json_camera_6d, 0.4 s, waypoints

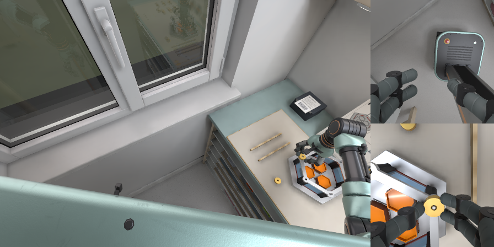R 512 142 760, 0 52 85, -41 -78 48, 18, tips 0 -18 145, 12 18 146, -12 17 146. L -225 330 641, 0 52 86, 99 13 -8, 38, tips 0 28 146, 12 -27 147, -12 -27 147. Base. Camera 826, 0 -52 -86
{"right": {"position": [0.512, 0.142, 0.760], "rotation": [-0.913, 0.350, -0.209, -0.407, -0.779, 0.476], "gripper": 0.018, "thumb": [0.000, -0.018, 0.145], "index": [0.012, 0.018, 0.146], "middle": [-0.012, 0.017, 0.146]}, "left": {"position": [-0.225, 0.330, 0.641], "rotation": [0.152, -0.847, 0.510, 0.988, 0.131, -0.077], "gripper": 0.038, "thumb": [0.000, 0.028, 0.146], "index": [0.012, -0.027, 0.147], "middle": [-0.012, -0.027, 0.147]}, "base": [0.000, 0.000, 0.000]}

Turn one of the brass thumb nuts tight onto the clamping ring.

{"right": {"position": [0.511, 0.142, 0.760], "rotation": [-0.875, -0.412, 0.255, 0.485, -0.747, 0.455], "gripper": 0.004, "thumb": [0.000, -0.004, 0.139], "index": [0.012, 0.008, 0.142], "middle": [-0.012, 0.006, 0.142]}, "left": {"position": [-0.226, 0.330, 0.641], "rotation": [0.152, -0.847, 0.510, 0.988, 0.130, -0.078], "gripper": 0.038, "thumb": [0.000, 0.028, 0.146], "index": [0.012, -0.027, 0.147], "middle": [-0.012, -0.027, 0.147]}, "base": [0.000, 0.000, 0.000]}
